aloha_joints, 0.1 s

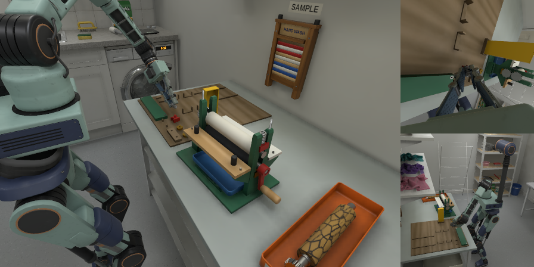R joints -62 64 -23 87 -18 60 26, 451 208 82, 16 -69 -71, 50 -56 66, 16. Torso joints 395. Base. Camera 121 -639 519, 41 72 -56, 88 -48 1
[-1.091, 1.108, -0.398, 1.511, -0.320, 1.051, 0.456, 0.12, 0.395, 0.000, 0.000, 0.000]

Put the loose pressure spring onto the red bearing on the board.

[-1.012, 1.069, -0.297, 1.540, -0.421, 1.071, 0.095, 0.07, 0.396, 0.000, 0.000, 0.000]
